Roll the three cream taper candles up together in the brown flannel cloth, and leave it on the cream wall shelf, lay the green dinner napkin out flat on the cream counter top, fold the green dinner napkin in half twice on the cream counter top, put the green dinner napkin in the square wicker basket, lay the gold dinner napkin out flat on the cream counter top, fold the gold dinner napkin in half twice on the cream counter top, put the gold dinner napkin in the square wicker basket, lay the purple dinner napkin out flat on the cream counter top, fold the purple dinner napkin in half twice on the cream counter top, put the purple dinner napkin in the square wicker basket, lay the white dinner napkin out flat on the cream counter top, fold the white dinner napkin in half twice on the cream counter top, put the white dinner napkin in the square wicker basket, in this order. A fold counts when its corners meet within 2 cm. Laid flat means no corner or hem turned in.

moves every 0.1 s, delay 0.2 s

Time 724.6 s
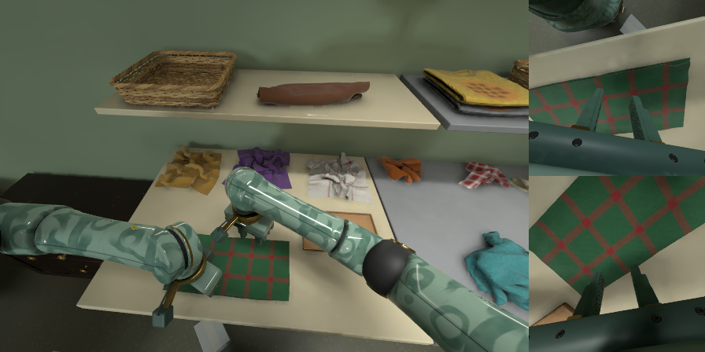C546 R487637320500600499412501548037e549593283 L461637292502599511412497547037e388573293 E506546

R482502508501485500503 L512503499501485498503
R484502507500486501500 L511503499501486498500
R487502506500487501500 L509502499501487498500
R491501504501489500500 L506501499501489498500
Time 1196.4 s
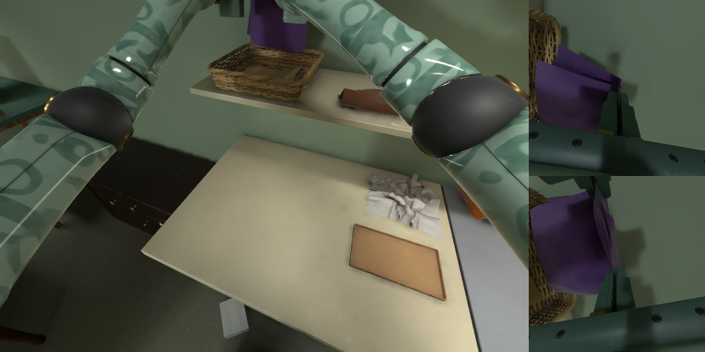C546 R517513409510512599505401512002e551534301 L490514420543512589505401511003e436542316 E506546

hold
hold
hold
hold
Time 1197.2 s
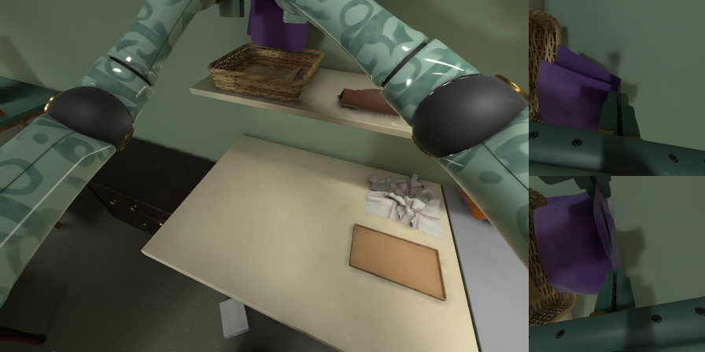C546 R517513409510512599505401512002e551534301 L490514420543512589505401511003e436542316 E506546

R505511506502502499500 L507511508502503499500
R507514507502503499500 L508513510502503499500
R506515506 L507515509502502499500
R505515504501502500500 L506514506502502499500
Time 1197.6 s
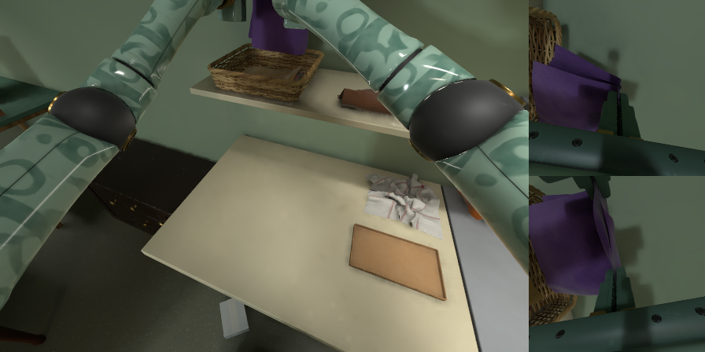C546 R519516411512510599505401510002e551535301 L492517422546511588505401510003e438543316 E506546

R503514502 L503515503
R500513501 L501514501
R500514500 L500514500
R500514500 L500513500
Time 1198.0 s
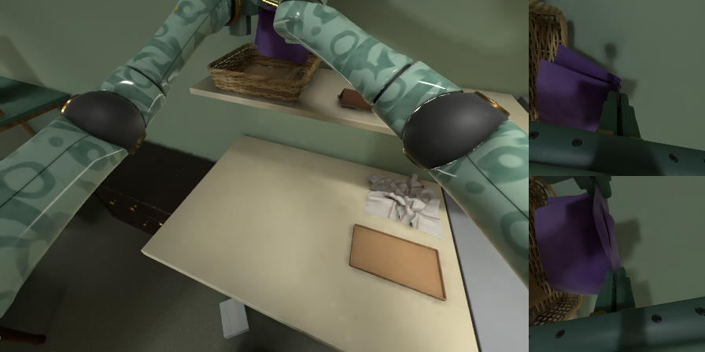C546 R521523413515509598505400508002e551539302 L494524425548508587504400507003e440544315 E506546

R501511500 L500511500
R501509499 L500509499499500500500
R500507498497500501500 L500507498497500502500
R498505497494500503500 L499505496494500504500
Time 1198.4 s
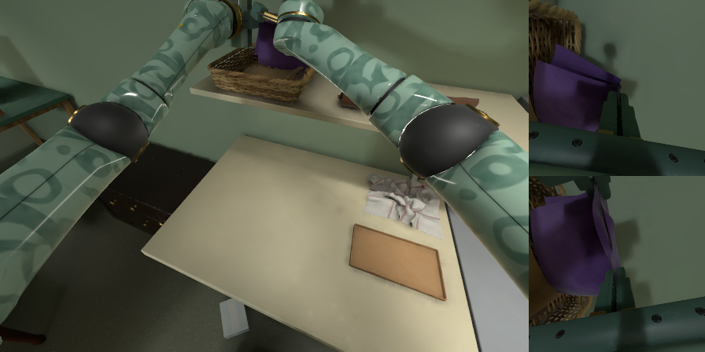C546 R521529414515509598505400508002e552542302 L494530426548508587504400507003e440548315 E506546

R497504494491499505500 L498504494491499505500
R497504492489499506500e501492500 L496504492489499506500
R498505492489499506500 L497505491488499506500
R497505492488499505500 L497505491488499506500
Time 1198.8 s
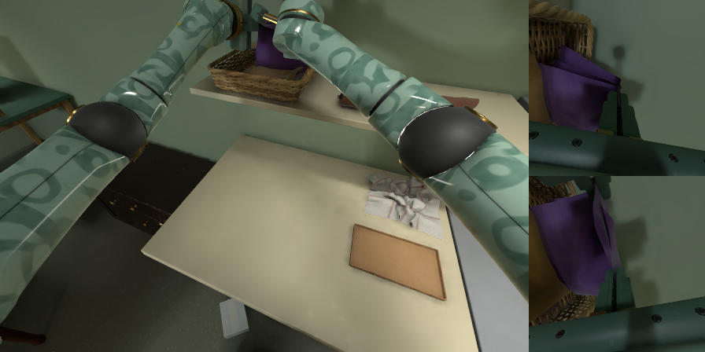C546 R520532413514517597509402516002e552543302 L494532425547518586509402516003e440547315 E506546

R496506492488499505500 L497506491489500506500
R496506491489500506500 L496507490489500506500
R497507491490500506500 L496508490489499505500
R497507491490499505500 L496508490489499505500
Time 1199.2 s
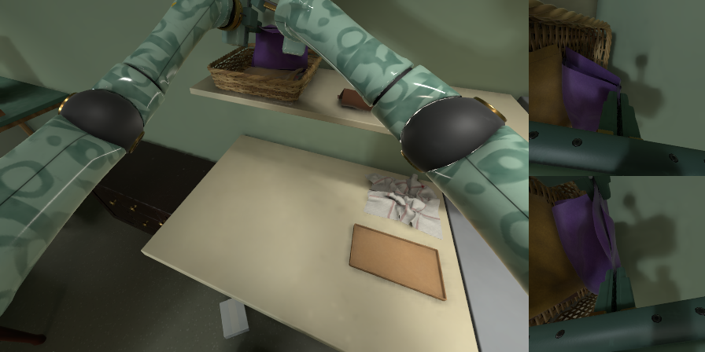C546 R519534410510535593517407533002e551540302 L492535421543537582517407532003e440543316 E506546

R498506493490499504500 L497506492491499505500
R498505494492500504500 L498504494492499504500
R498502496495500502500 L499502496495500503500
hold
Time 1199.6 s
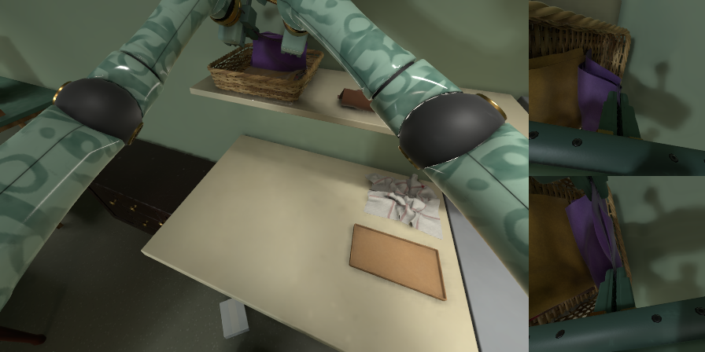C546 R518538406506549587523415546002e549538301 L491538418539552576523414546003e441539315 E506546

R500499499
hold
hold
R499502497497500502500 L499502496497499501500
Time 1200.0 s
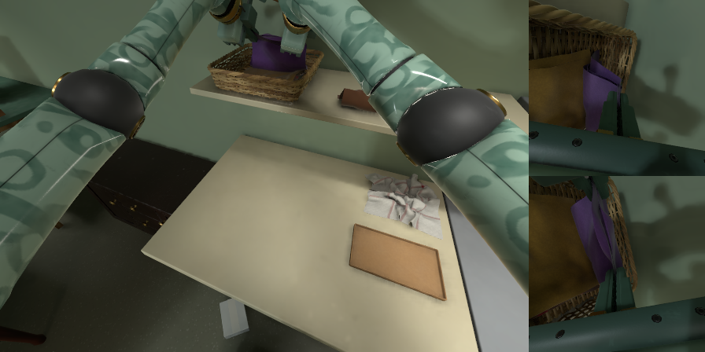C546 R517538405505553585525417550002e548537301 L490539417538556574525417550003e443536315 E506546

R498505494494499504500 L498505493493499503500
R497507491492498504500 L496508490491499504500
R497509490491499504500 L496509488491499505500
R496509490491499504500 L495509489492499504500
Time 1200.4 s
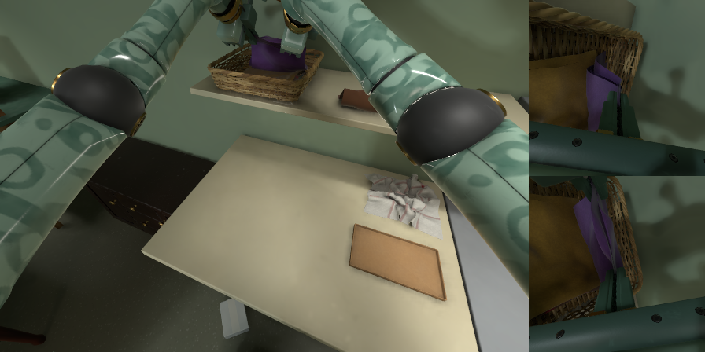C546 R517540404502557582527421555002e548537301 L490541415535561571527421555003e444535315 E506546

R496508491493499503500 L496508490493499503500
R497508492493499503500 L496507491493499503500
R498507492493499503500 L497507491493499503500
R497506492494499503500 L497507491494499503500
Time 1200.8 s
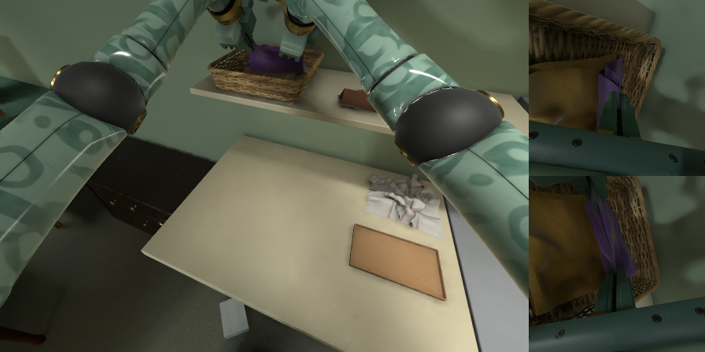C546 R515544400498567575530429564002e548537301 L488545411531571564530429564003e445534315 E506546

R497507492495499502500 L496507491495499503500
R497507492495498502500 L496507491495499503500
R497506493494499502500 L497506491494499502500
R498504493495500502500 L498505492495499502500
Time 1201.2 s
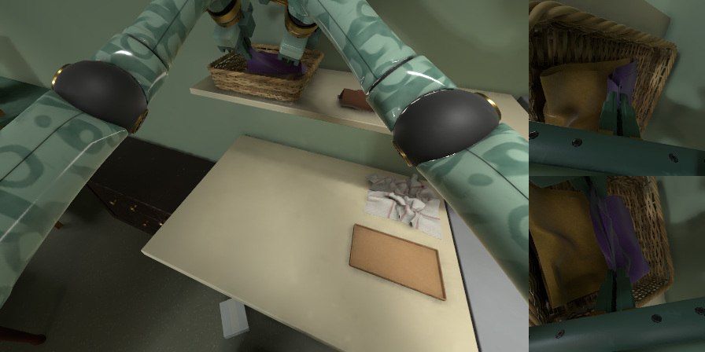C546 R514547397494572569532436570002e547538301 L486548407526577558532436570003e445534315 E506546

R498503493496500502500 L497503493496500502500
R498504494497500501500 L497503494496500502500
R498503495497500501500 L498502495497500501500
R498501495496500501500 L499502495497500501500
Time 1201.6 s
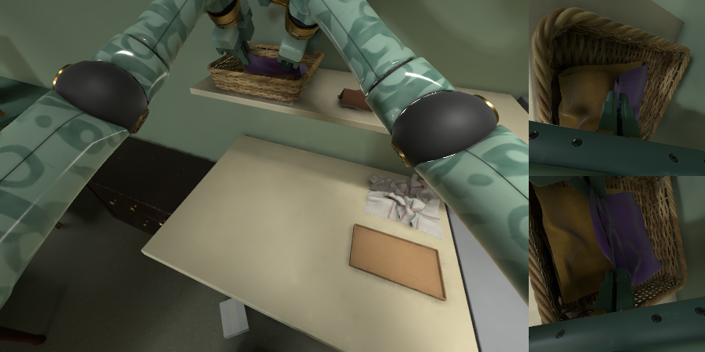C546 R513549395491577564533442574002e547538301 L485550405524582553533442575003e446534314 E506546

R498500495496499502500 L498501495496500502500
R498500496497500501500 L499500496496500502500
R500501497497500501500 L499500496
L499500497499500501500
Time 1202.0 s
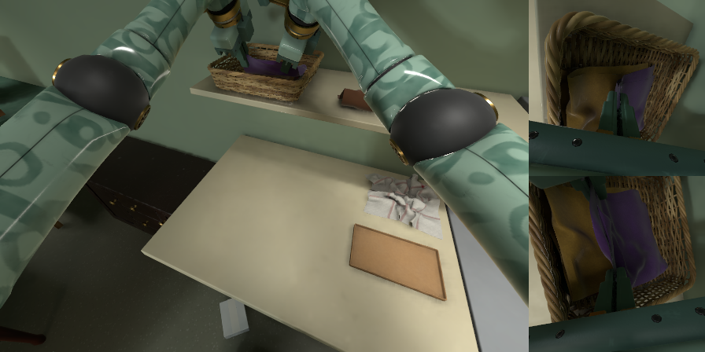C546 R512550393489580559534447578002e546537301 L484551403522585549534447577003e447532314 E506546

L499500499
R500499499
hold
hold
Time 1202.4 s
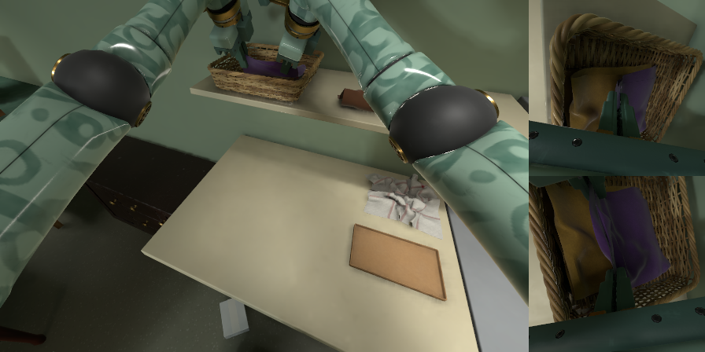C546 R512551393488581558534449579002e545536301 L484552402521586547535448578003e448531314 E506546

R499499499499498501500 L499499497499498500500
R499499499498496501500 L498499496497496501500
R500499499497495501500 L498499494496494501500
R500498498497494501500 L498498492497493501500
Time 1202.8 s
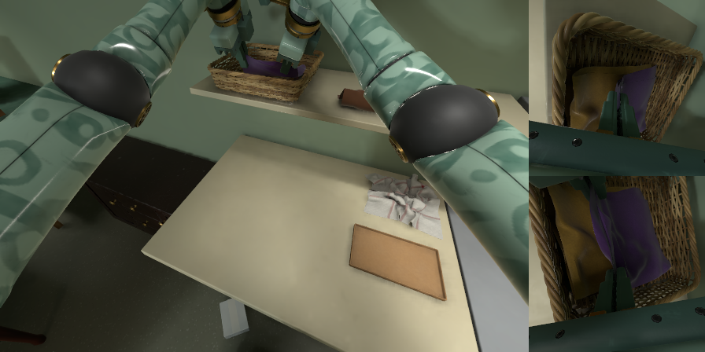C546 R512551393487581557533450580002e545536301 L484551402520586547533449579003e448531314 E506546

R500498498497494501500 L497499493497494501500
R499498499497495501510 L497499494497496501510
L499498496498497501509
hold
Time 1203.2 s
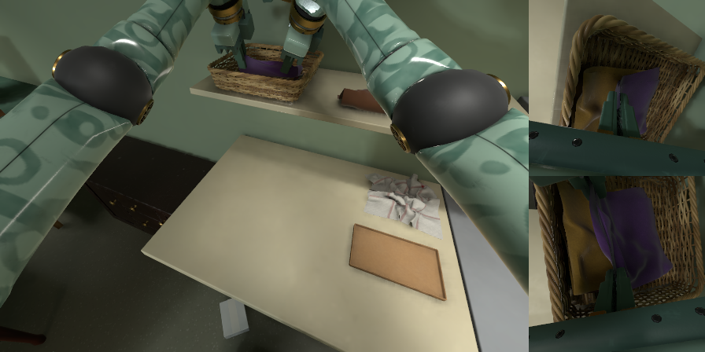C546 R511550392481583552527454584002e544532300 L483551400514589544527454584003e449530313 E506546

R500499499500500500497
hold
R500499499500500500503
R500499499500500500515 L500499499500500500512
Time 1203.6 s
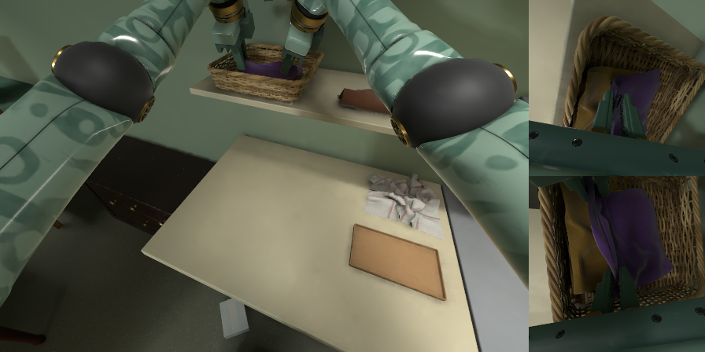C546 R511550392480584551526455585009e543529300 L482551399513589543526455585012e450529313 E506546

hold
hold
hold
R500499499 L500498499
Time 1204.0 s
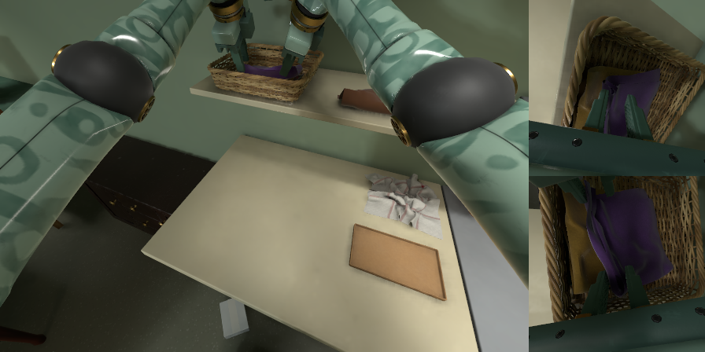C546 R511550392480584551526455585024e542529300 L482551399513589543525455585024e450529313 E506546

R500497498 L500497498500501500500
R499495497 L499495497
R498492496 L498492496
R498490494499501500500 L498490495499501500500
R498489493 L498489494
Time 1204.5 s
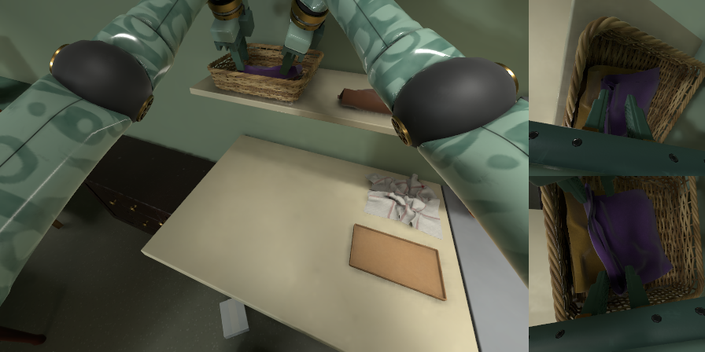C546 R511549392480584551526455585024e543529300 L482549398513589543526455585024e450529313 E506546

R498488493499501500500 L498488494
R498488494500502500500 L498489496500501500500
R498489495501502500500 L498488497501502500500
R498489495501502500500 L499488497501502500500
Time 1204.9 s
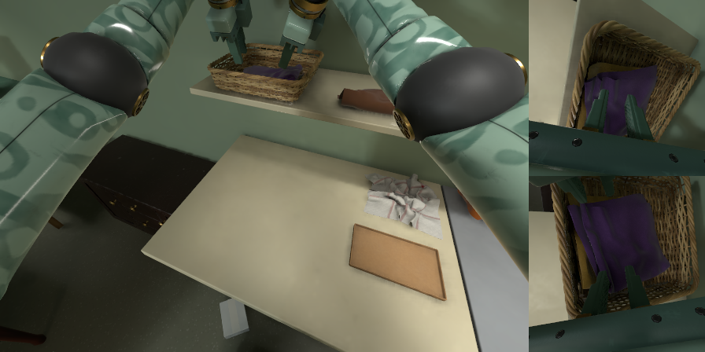C546 R510544389481585550528456585024e542527299 L481545396514590542527456585024e449527313 E506546

R498488495501502500500 L499488497501502500500
R498487494502502500500 L499487496502503500500
R498486494502503499500 L499486496502503499500
R498484494502503499500 L499485497502503499500
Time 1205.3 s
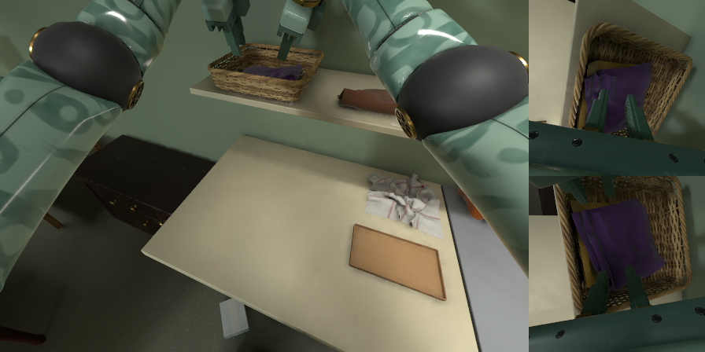C546 R509539387482584552530454584024e543527299 L481540395515589543530454584024e449524312 E506546

R497482493503503499500 L498482497503503499500
R498483494504503499500 L499483496503504499500
R498487495503503499500 L499486497503503498500
R499493497501502499500 L499492499
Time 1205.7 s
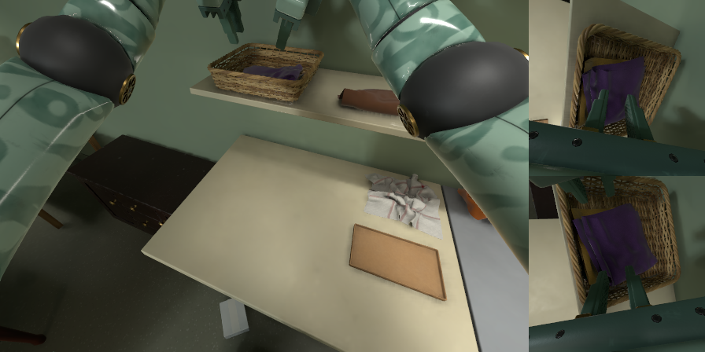C546 R508532385486582556533450580024e543526299 L480533394519587546533450580024e447523312 E506546

R499497499
hold
hold
hold
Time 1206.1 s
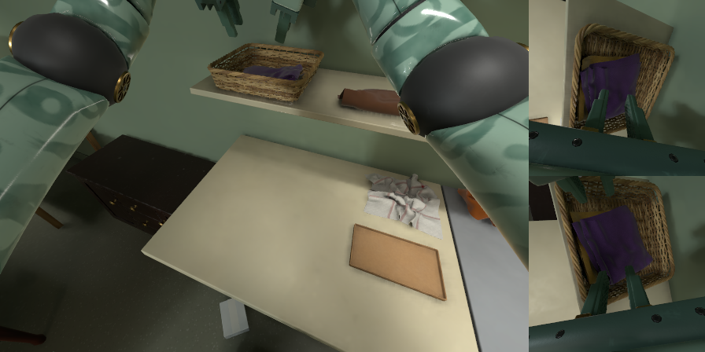C546 R508530384488581558535449579024e542525299 L480530394521586547534448579024e445523312 E506546

L498500499 B500500499
L495500499 B500500497
L491499498500499500500 B500500494
L489499498500498500500 B500500491
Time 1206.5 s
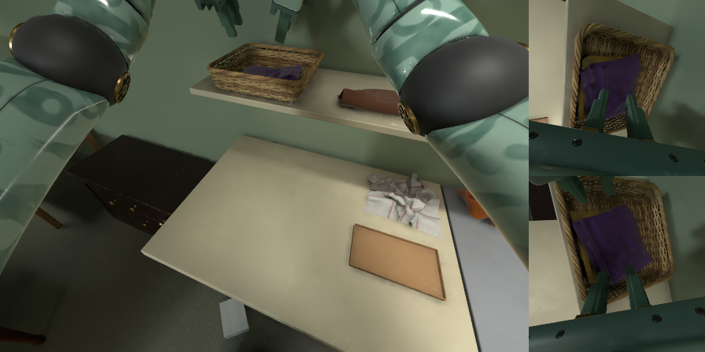C546 R508529384488581558535449579024e542525299 L480530394521586547534448579024e445523313 E506546

L486500498500498500500 B500500488
L483500497500497500500 B500500486
L480499497500497500500 B500500484
L478500496500497500500 B500500482
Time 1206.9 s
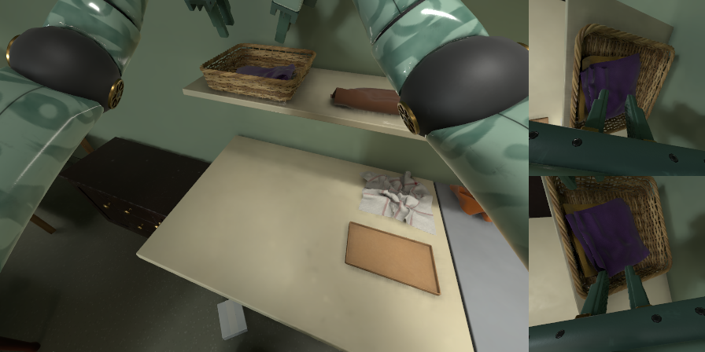C546 R508530384488581558535449579024e542525299 L474530393520586548532448579024e441526313 E506546

L476499496500496500500 B500500481
L475499495500495500500 B500500479
L474500494500495500500 B500500478
L473500494499496500500 B500500478
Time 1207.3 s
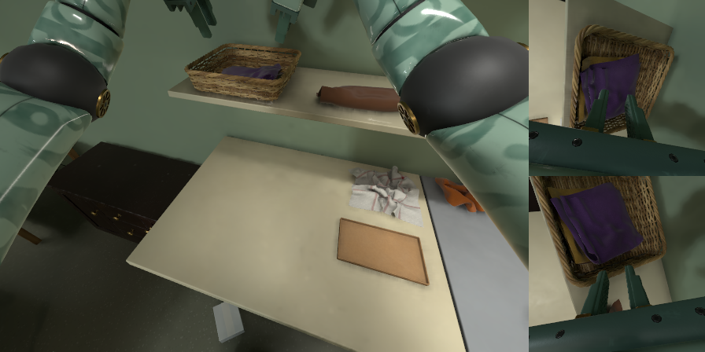C546 R508530384488581558535449579024e542525299 L464530392517585549527448581024e434530314 E506546

L472500493499496500500 B500500477
L472499492500495500500 B500500476
L473499492500495501500 B500500477
L473499492500496501500 B500500477
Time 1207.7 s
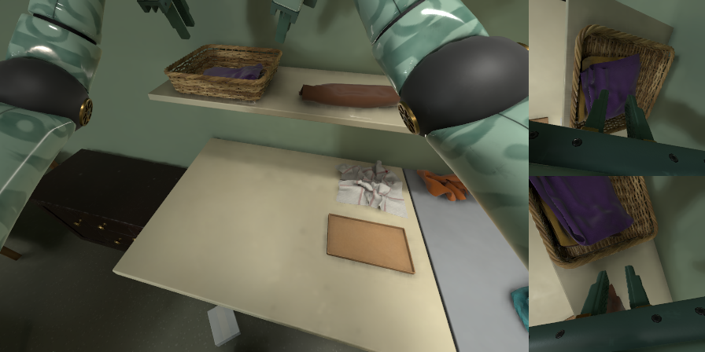C546 R508530384488581558535449579024e542525299 L452530390514585550522448583024e425533314 E506546

L474499492500496500500 B500500478
L476500492499496500500 B500500479
L478500492499496500500 B500500481
L480500492500497500500 B500500482
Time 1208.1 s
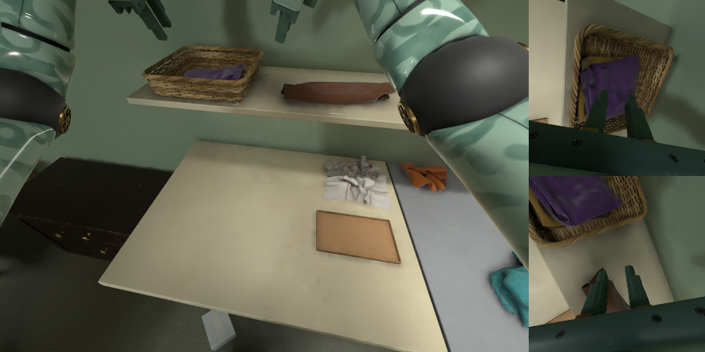C546 R508530384488581558535449579024e542525299 L441530386510585551516448584024e417536313 E506546

L482500493500497500500 B500500484
L485499494500497500500 B500500486
L487499495 B500500489
L490499495500498500500 B500500491
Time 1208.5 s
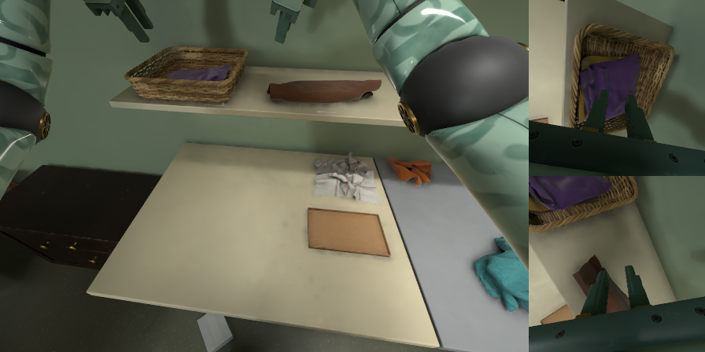C546 R508530384488581558535449579024e542525299 L433530384507586551512448585024e410537311 E506546

L493499496 B500500494
L496499498 B500500496
hold
hold
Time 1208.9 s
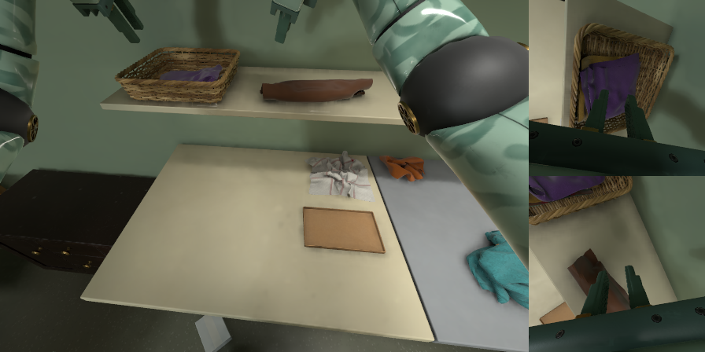C546 R508530384488581558535449579024e542525299 L429530382506585552510448585024e407538310 E506546

hold
L500500501501503503500e498499499
L501501502501507505503
L501503505502509507500e500501500
L502504507502510508500e504502502
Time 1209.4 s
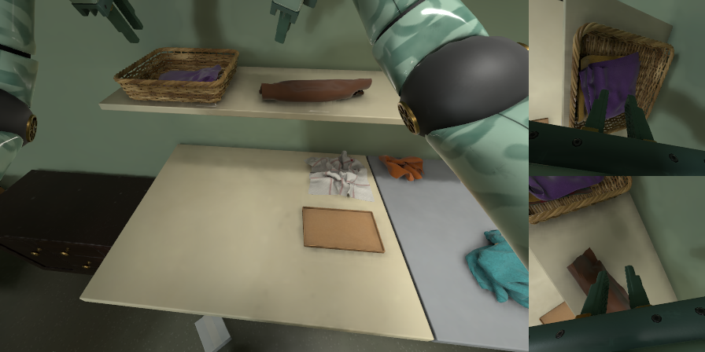C546 R508530384488581558535449579024e542525299 L429530383506585552512448584024e407537310 E506546

L502505510502511509500
L503507511503512510504
L503508513503513511500
L503508514503513511500
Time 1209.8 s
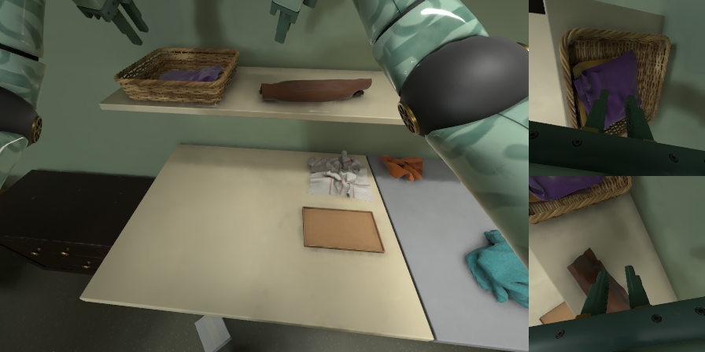C546 R508530384488581558535449579024e542525299 L429532386504585553531449580024e409538311 E506546

L503507514503513511500
L503508514503513510500
L503508514503513510500
L502508513503512510503
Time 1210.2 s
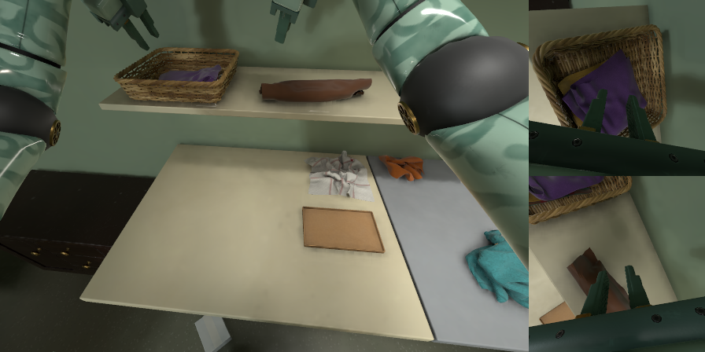C546 R508530384488581558535449579024e542525299 L431536392501583556554452570028e412540312 E506546

L501508513502512511500
L500509513502512512500
L500510515502511512500
L500511516502512512500
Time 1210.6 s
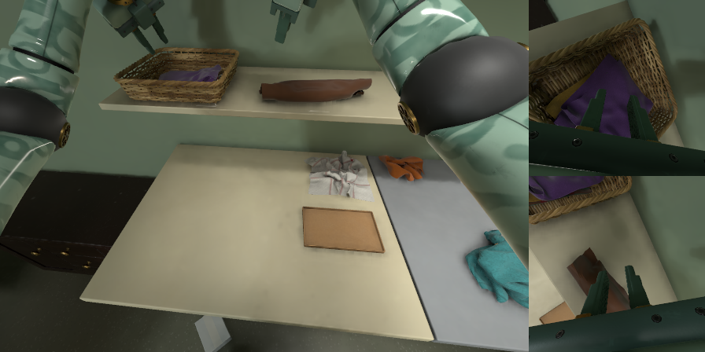C546 R508530384488581558535449579024e542525299 L431540398499581558573460556031e415541313 E506546

L500511517502512512500
L500512517501512513500
L499511516501512512500
L499510515502511512500
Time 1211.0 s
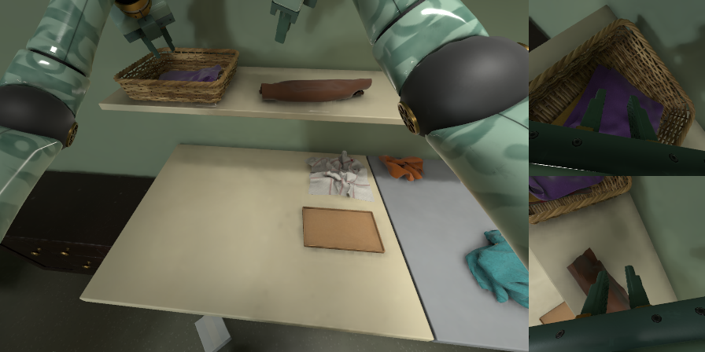C546 R508530384488581558535449579024e542525299 L431545405495579561588474541031e417540314 E506546

L500509513502510511500
L500507511502510510500
L500504508501508508500
L500503505501507507500
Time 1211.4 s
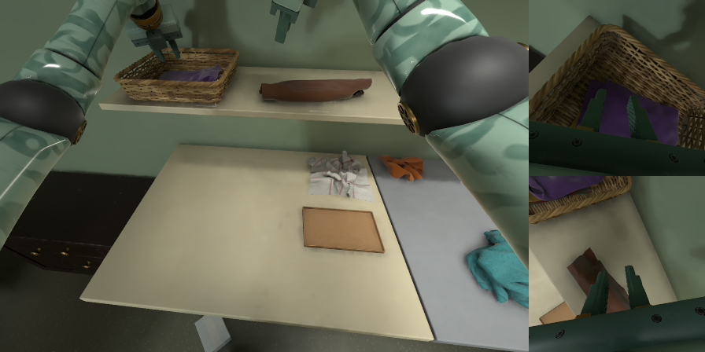C546 R508530384488581558535449579024e542525299 L431550412492577563596490525031e421539314 E506546

hold
hold
hold
hold
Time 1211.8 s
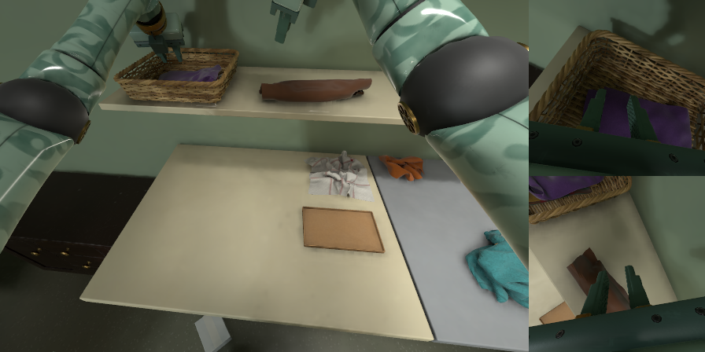C546 R508530384488581558535449579024e542525299 L431552415490576565599500515031e422539315 E506546

hold
hold
L501499499
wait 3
L500502502500501500500
L500504505
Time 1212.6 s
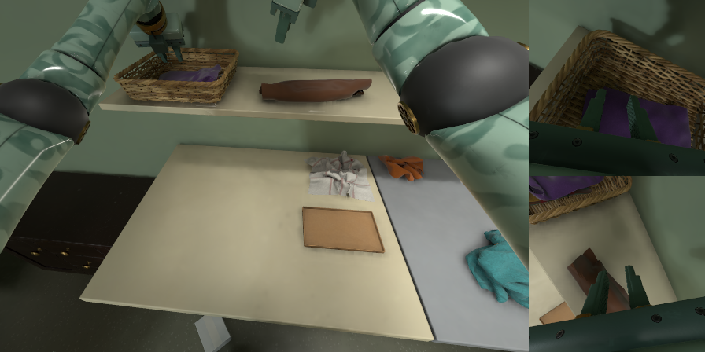C546 R508530384488581558535449579024e542525299 L431552415491576565599500515031e422539315 E506546

L500507508501501500500
L499508509502502501500
L499509508
L500508506501501500500
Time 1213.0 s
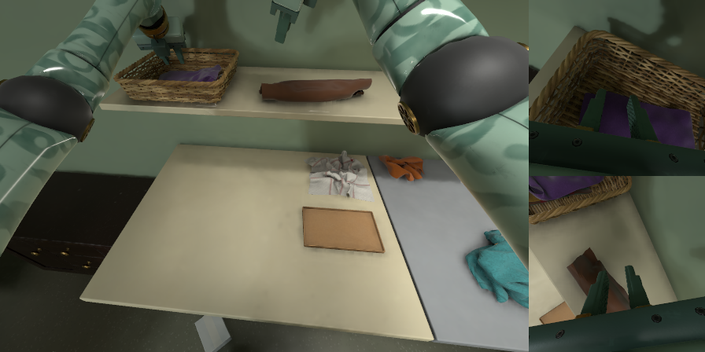C546 R508530384488581558535449579024e542525299 L431554418492575565599500513031e424538315 E506546

L500507503
L500506500
L500505499
L500504499
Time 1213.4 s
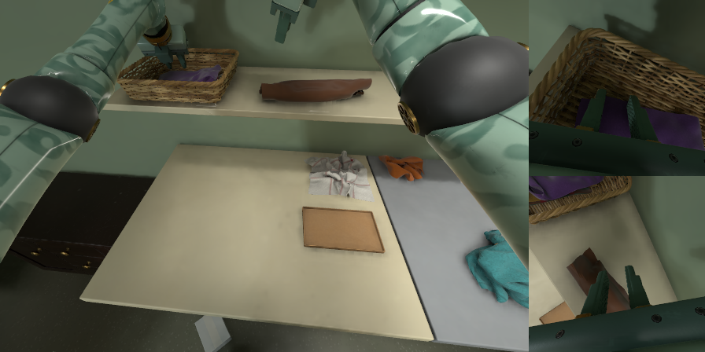C546 R508530384488581558535449579024e542525299 L431558420492574566599500512031e426538315 E506546

L500504499
L500502500500501500497
L500500500
hold
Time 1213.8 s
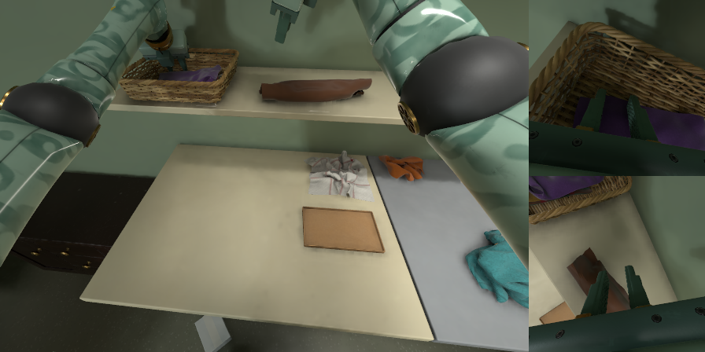C546 R508530384488581558535449579024e542525299 L431560420492574566599500512031e425540315 E506546

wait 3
L500501499500500500503
L500502500
L500502500500500500497
L500501500
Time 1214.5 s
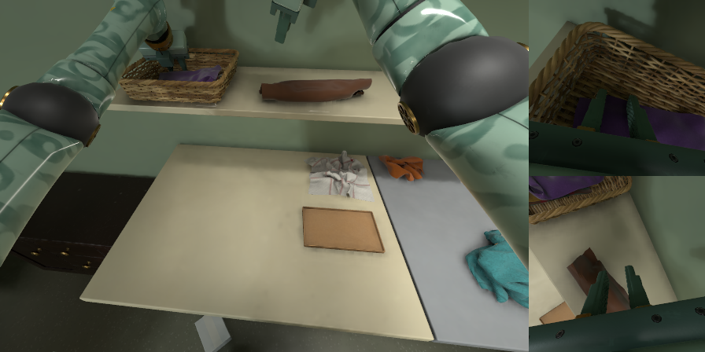C546 R508530384488581558535449579024e542525299 L431560420493574566599500511031e425541315 E506546

hold
L500501500500500500496
L500501500500500500508
hold
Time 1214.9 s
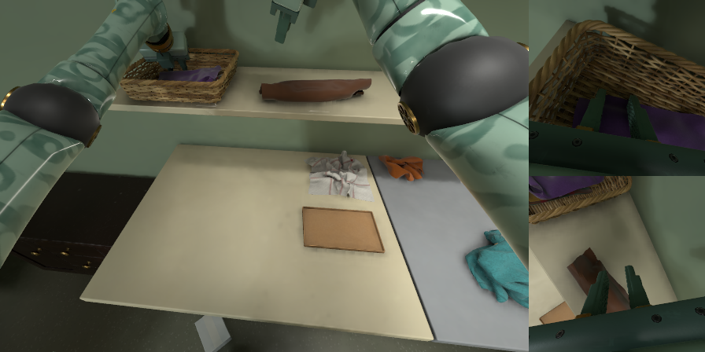C546 R508530384488581558535449579024e542525299 L431561420493574567599500511031e425541315 E506546

hold
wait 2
L500501499500499500495
hold
hold
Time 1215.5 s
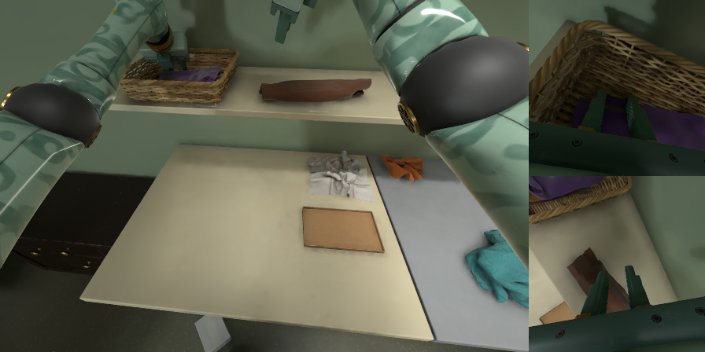C546 R508530384488581558535449579024e542525299 L431561420493574567599500511029e425541315 E506546

hold
L500501500499500500497
hold
hold
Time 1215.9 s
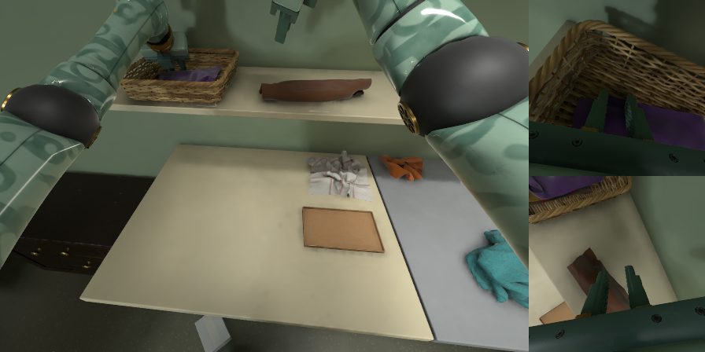C546 R508530384488581558535449579024e542525299 L431561420492574567599500512022e425541315 E506546

hold
L500501499500500500495
hold
hold
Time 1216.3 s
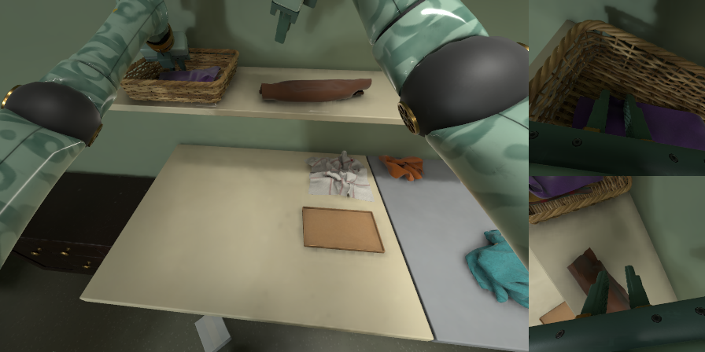C546 R508530384488581558535449579024e542525299 L431561420492574566599500512017e426540315 E506546

hold
L499501500500500500496
hold
hold
hold
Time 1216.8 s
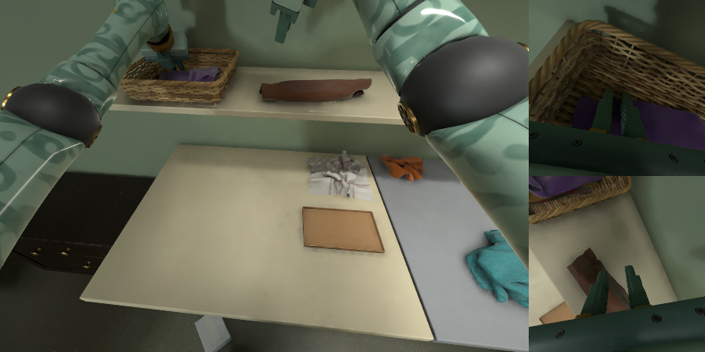C546 R508530384488581558535449579024e542525299 L431561420492574567599500511013e425541315 E506546

L500501499500500500497
L500501499500500500497
hold
hold
L500501500499500499496
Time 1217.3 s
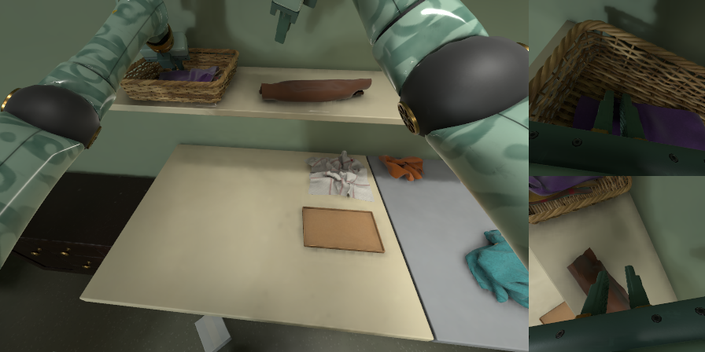C546 R508530384488581558535449579024e542525299 L431561420492574567599500511011e425541315 E506546

hold
L500501500500500500504
hold
hold
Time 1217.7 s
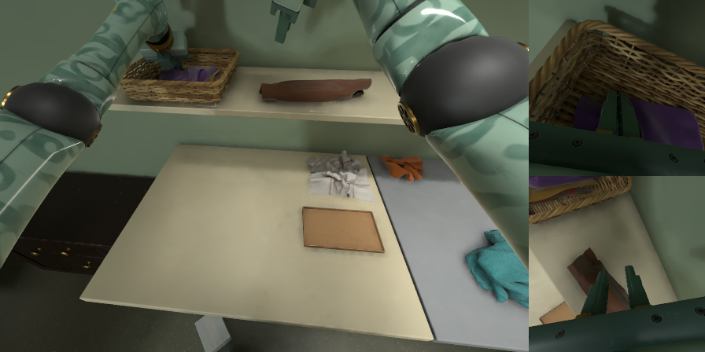C546 R508530384488581558535449579024e542525299 L431561420493574566599499511004e425540315 E506546

hold
L500500500
hold
hold
hold
